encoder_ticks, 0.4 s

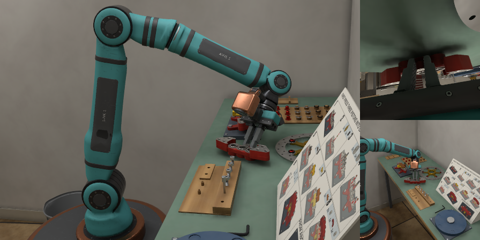R joints -5 8 112 -32 93 140, 589 -72 27, -42 -56 -71, 80 -60 0, 16. Camera 550 -1178 505, -15 94 -32, 99 12 -9
1992,2135,3325,1688,3104,3640,16

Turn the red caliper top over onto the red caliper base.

1983,2084,3301,1669,3113,3460,0
